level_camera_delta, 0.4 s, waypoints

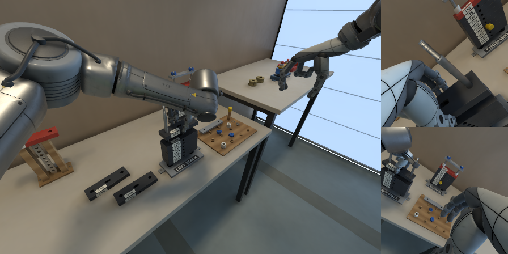R 318 199 462, 0 100 0, -58 0 81, 62, tips 12 12 134, 26 90 135, 7 90 136, -11 43 71. L -45 381 529, -11 99 -4, 68 5 -74, 42, tips 14 -22 134, 26 -80 135, 6 -81 136, -11 -47 60. Base. Head -11 36. Camera 571, 0 59 81, 100 0 0

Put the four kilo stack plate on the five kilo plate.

R500500500500500500499t500499500i500501500m500500500r500500500 L500528500500500500485t502460485i498522494m500522492r500501500 B500500500
